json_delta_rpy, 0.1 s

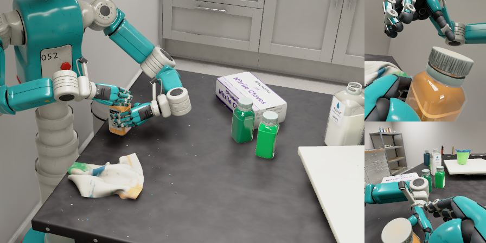R 319 79 169, -62 55 -56, 67 74 -1, 63, tips 10 -8 81, 14 67 83, 3 70 83, -8 70 80, -18 68 68. L 290 100 87, -80 -52 -31, -55 84 0, 44, tips 10 -4 82, 14 -58 83, 2 -58 83, -8 -58 80, -19 -58 72. Camera 1472 -399 888, -72 43 -54, 49 87 3

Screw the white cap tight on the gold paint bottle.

{"right": {"position": {"x": 3.4, "y": 3.9, "z": 0.5}, "rotation": {"roll": -0.4, "pitch": -0.4, "yaw": 6.9}}, "left": {"rotation": {"roll": -0.2, "pitch": 0.1, "yaw": -4.9}, "grip": 0.45}}
